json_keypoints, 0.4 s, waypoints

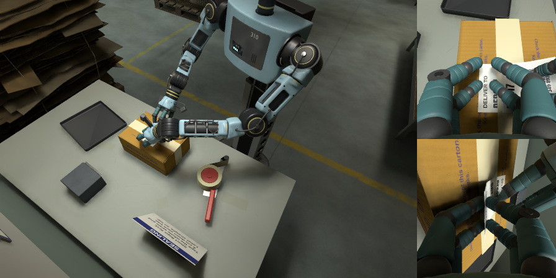R 505 -98 144, 72 25 -65, 61 21 76, 0, tips 19 -7 130, 19 6 130, -19 5 130, -19 -8 130. L 586 -81 142, 23 -67 -71, -94 -33 0, 10, tips 19 13 131, 19 -13 131, -19 -13 131, -19 12 131. Base. Camera 773 543 914, -41 -46 -79, -78 63 4
{"right": {"points": [418.4, -128.3, 221.4, 498.9, -100.3, 136.3, 511.1, -96.0, 151.6], "thumb": [18.8, -7.1, 130.3], "index": [18.6, 5.9, 129.7], "middle": [-18.6, 5.3, 130.4], "ring": [-18.6, -7.6, 130.0]}, "left": {"points": [557.8, -0.2, 226.2, 571.3, -85.6, 141.6, 599.8, -75.7, 141.5], "thumb": [18.6, 13.5, 130.9], "index": [18.6, -12.9, 130.8], "middle": [-18.6, -13.0, 131.1], "ring": [-18.6, 12.0, 130.7]}, "base": [0.0, 0.0, 0.000]}

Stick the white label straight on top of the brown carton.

{"right": {"points": [422.2, -127.2, 229.7, 493.3, -102.3, 133.1, 523.9, -91.6, 171.3], "thumb": [18.6, -27.6, 130.5], "index": [18.6, 24.2, 130.7], "middle": [-18.6, 24.7, 130.5], "ring": [-18.6, -29.2, 130.1]}, "left": {"points": [558.1, 0.0, 219.3, 571.0, -85.1, 134.4, 600.0, -75.1, 134.2], "thumb": [18.6, 13.7, 131.0], "index": [18.6, -12.7, 131.0], "middle": [-18.6, -13.2, 131.6], "ring": [-18.6, 14.9, 132.5]}, "base": [0.1, 0.1, 0.000]}
